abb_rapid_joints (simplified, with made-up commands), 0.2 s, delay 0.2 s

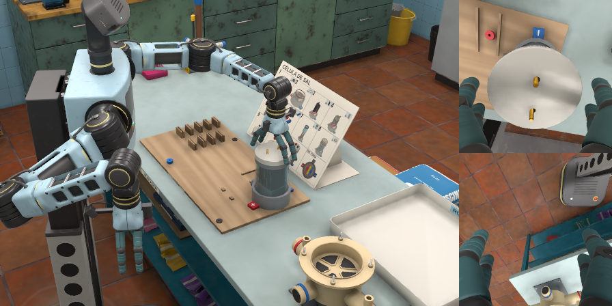R joints 109 147 -80 136 -86 115 79, 132 -491 318, 0 0 -100, 0 100 0, 112, tips 19 -66 131, 19 66 131, -19 66 131, -19 -66 131. L joints 87 17 -94 66 -89 84 -3, 556 72 205, -2 -1 -100, 61 -80 0, 112, tips 19 75 126, 19 -75 126, -19 -75 126, -19 74 126. Torso joints 825. Base. Camera 248 -1570 1248, 8 84 -53, 100 -10 0
T_ROB_R: MoveAbsJ [108.7,146.8,-80.3,136.4,-86.4,115.1,79.1], v10, fine, tool0;
T_ROB_R: g_MoveTo 111.7;
T_ROB_R: Set_thumb [18.6,-65.9,131.1];
T_ROB_R: Set_index [18.6,65.7,131.2];
T_ROB_R: Set_middle [-18.6,65.7,131.2];
T_ROB_R: Set_ring [-18.6,-65.8,131.2];
T_ROB_L: MoveAbsJ [87.1,16.5,-94.3,66.0,-89.4,84.3,-3.3], v10, fine, tool0;
T_ROB_L: g_MoveTo 111.7;
T_ROB_L: Set_thumb [18.9,74.9,126.5];
T_ROB_L: Set_index [18.6,-74.9,126.0];
T_ROB_L: Set_middle [-18.6,-75.1,125.8];
T_ROB_L: Set_ring [-18.6,74.4,126.3];
Set_torso [824.8];
Set_base [0.0,0.0,0.0];

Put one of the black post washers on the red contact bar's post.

T_ROB_R: Set_thumb [18.6,-65.8,131.2];
T_ROB_R: Set_ring [-18.6,-65.7,131.2];
T_ROB_L: MoveAbsJ [90.6,17.0,-92.3,66.6,-87.2,88.5,-3.2], v150, fine, tool0;
T_ROB_L: Set_thumb [18.8,75.8,125.8];
T_ROB_L: Set_index [18.6,-75.6,125.6];
T_ROB_L: Set_middle [-18.6,-74.8,126.0];
T_ROB_L: Set_ring [-18.6,75.2,125.7];
Set_base [-0.2,0.2,0.0];
